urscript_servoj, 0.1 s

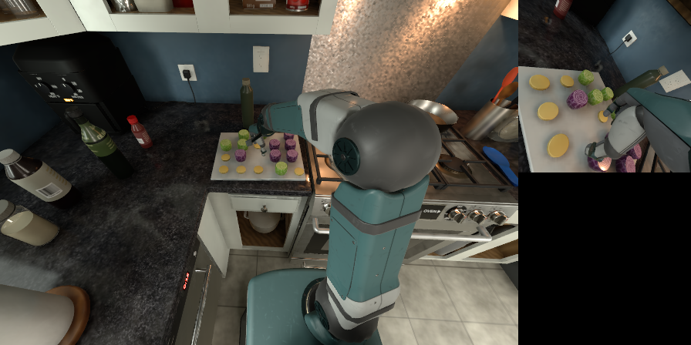R joints -18 15 108 20 -11, 583 174 1022, 4 -11 -99, 90 45 -1, 40, tips 15 9 125, 15 84 125, 6 43 74. Torso joints 592. Base. Head 0 50. Camera 17 173 1539, 64 0 -77, 0 -100 0
servoj([-0.3067, 0.2553, 1.8935, 0.3461, -0.1950])
rq_move(150)
set_thumb([0.015, 0.009, 0.125])
set_index([0.015, 0.084, 0.125])
set_middle([0.006, 0.043, 0.074])
set_torso([0.592])
set_base([0.000, 0.000, 0.0000])
set_head([0.0016, 0.8729])

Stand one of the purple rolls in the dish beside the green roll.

servoj([-0.3840, 0.3619, 1.7724, 0.3522, -0.1776])
rq_move(149)
set_thumb([0.015, 0.010, 0.125])
set_index([0.015, 0.085, 0.125])
set_base([0.000, 0.000, -0.0001])
